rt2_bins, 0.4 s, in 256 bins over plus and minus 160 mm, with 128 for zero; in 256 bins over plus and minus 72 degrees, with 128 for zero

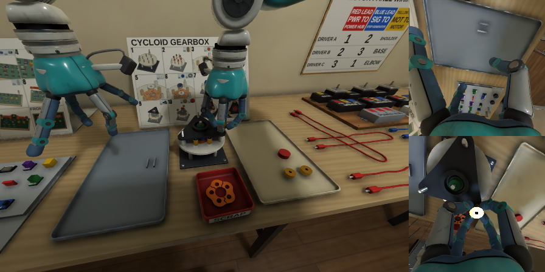R 427 -107 106, 1 0 -100, -41 -91 0, 19, tips 0 -17 123, 17 0 123, 0 15 123, -16 0 123. L 428 156 131, 0 1 -100, -57 -82 -1, 62, tips 0 37 123, 96 0 108, 0 -38 123, -95 0 110. Base. Head -10 38. Camera 162 -15 286, 77 -14 -62, -18 -98 0

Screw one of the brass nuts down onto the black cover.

0 129 128 122 128 128 128 246 128 128 128 128 128 128 128 128 128 128 128 128 128 128 128 128 128 128 130 128 128 128 128 128 128 128 128 128 128 128 128 128 128 128 128 128
